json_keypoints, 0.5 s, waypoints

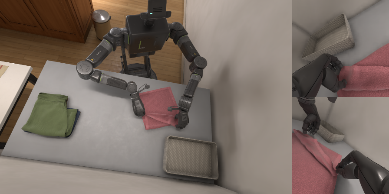R 578 -144 39, 29 19 -94, 95 2 30, 0, tips 17 44 125, 22 52 126, 8 50 126, -12 47 122, -27 49 110. L 697 80 47, -14 0 -99, -99 1 14, 39, tips 14 -20 123, 22 -74 126, 4 -74 126, -13 -73 122, -27 -76 109. Base. Camera 813 -310 1039, -33 20 -92, 25 96 12
{"right": {"points": [542.8, -166.9, 151.9, 568.3, -144.4, 36.4, 587.4, -144.0, 42.4], "thumb": [16.8, 44.3, 124.8], "index": [22.1, 52.4, 126.3], "middle": [7.5, 50.4, 126.2], "ring": [-12.2, 46.5, 121.9], "little": [-27.1, 49.3, 109.5]}, "left": {"points": [713.1, 79.3, 165.5, 667.5, 80.2, 50.7, 726.1, 79.5, 42.6], "thumb": [13.6, -19.6, 123.4], "index": [22.1, -73.9, 126.1], "middle": [3.7, -73.6, 126.0], "ring": [-12.6, -73.1, 121.9], "little": [-27.5, -75.5, 109.4]}, "base": [0.0, 0.0, 0.000]}

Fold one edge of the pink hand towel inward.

{"right": {"points": [542.9, -166.4, 151.3, 568.4, -143.9, 35.8, 587.5, -143.6, 41.8], "thumb": [20.4, 84.3, 100.9], "index": [18.4, 27.2, 114.2], "middle": [4.6, 38.6, 119.4], "ring": [-12.2, 47.0, 121.9], "little": [-27.0, 49.3, 109.5]}, "left": {"points": [711.0, 79.9, 145.2, 666.6, 80.4, 30.1, 723.0, 79.9, 22.4], "thumb": [13.8, -19.9, 123.5], "index": [21.1, -72.9, 125.1], "middle": [3.2, -73.4, 125.5], "ring": [-12.6, -73.2, 121.9], "little": [-28.0, -75.3, 109.2]}, "base": [0.1, 0.0, 0.000]}
